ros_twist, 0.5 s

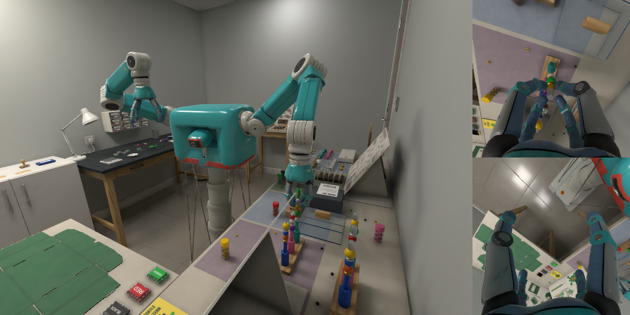R 350 -61 398, 0 0 -100, 0 100 0, 126, tips 0 -73 123, 72 0 123, 0 72 123, -72 0 123. L 324 559 159, 1 -1 -100, -89 46 -1, 22, tips 0 17 123, 17 0 123, 0 -18 124, -18 0 123. Base. Camera 935 734 496, -80 -52 -29, -53 85 -5

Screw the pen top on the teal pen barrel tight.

right_twist: {linear: {x: 0.000, y: 0.000, z: 0.000}, angular: {x: 0.00, y: 0.00, z: 0.00}}
right_gripper: {position: 0.126}
right_thumb: {thumb_x: 0.000, thumb_y: 0.000, thumb_z: 0.000}
right_index: {index_x: 0.000, index_y: 0.000, index_z: 0.000}
right_middle: {middle_x: 0.000, middle_y: 0.000, middle_z: 0.000}
right_ring: {ring_x: 0.000, ring_y: 0.000, ring_z: 0.000}
left_twist: {linear: {x: 0.000, y: 0.000, z: 0.000}, angular: {x: -0.01, y: 0.00, z: 0.16}}
left_gripper: {position: 0.012}
left_thumb: {thumb_x: 0.000, thumb_y: -0.010, thumb_z: 0.000}
left_index: {index_x: -0.008, index_y: 0.000, index_z: 0.000}
left_middle: {middle_x: 0.000, middle_y: 0.011, middle_z: -0.002}
left_ring: {ring_x: 0.009, ring_y: 0.000, ring_z: 0.000}
cmd_vel: {linear: {x: 0.000, y: 0.000}, angular: {z: 0.000}}
